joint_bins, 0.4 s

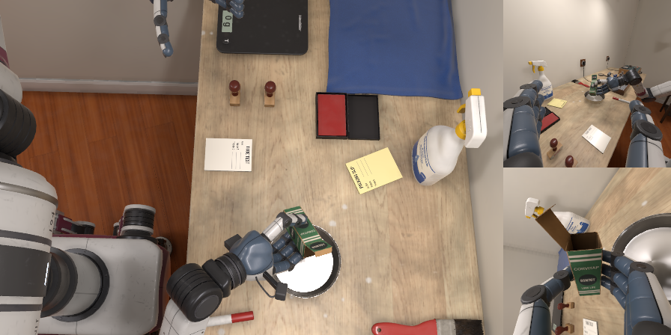R joints 47 6 132 114 8 71 0, 605 100 1005, 77 51 -39, -1 -59 -81, 32, tips 0 -25 145, 23 25 147, 0 25 147, -23 25 147. L joints 105 116 90 112 -9 -57 10, 421 431 1170, 61 -79 -7, -79 -61 -2, 126, tips 0 76 145, 23 -74 147, 0 -74 147, -23 -74 147. Torso joints 182. Camera 520 -32 1885, -1 28 -96, 100 3 0

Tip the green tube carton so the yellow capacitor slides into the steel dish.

144 146 118 103 170 90 160 34 128 128 128 128 128 128 128 128 128 128 128 128 128 128 128 128 128 128 128 255 128 128 128 128 128 128 128 128 128 128 128 128 128
